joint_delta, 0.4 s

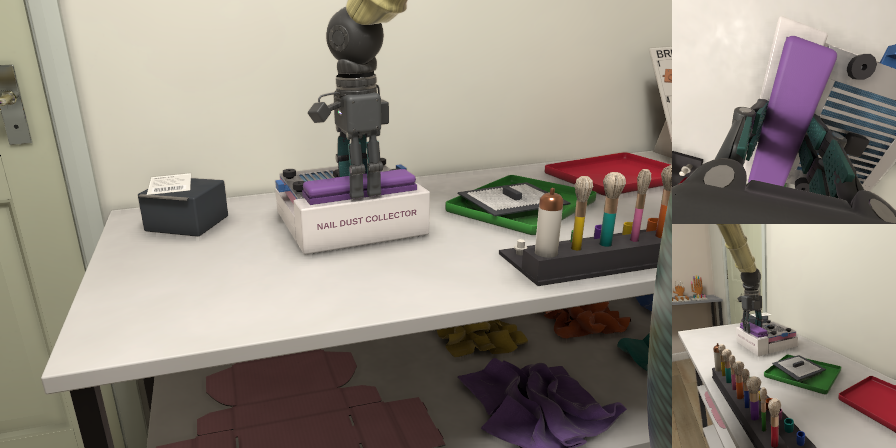R joints 143 -13 17 101 -1 -40 -54, 720 26 103, 1 0 -100, 97 -24 1, 50. Torso joints 529. Base. Camera -50 513 387, 81 -46 -37, -51 -86 -4

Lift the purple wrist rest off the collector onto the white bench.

R503501501500500497500495 B500500500
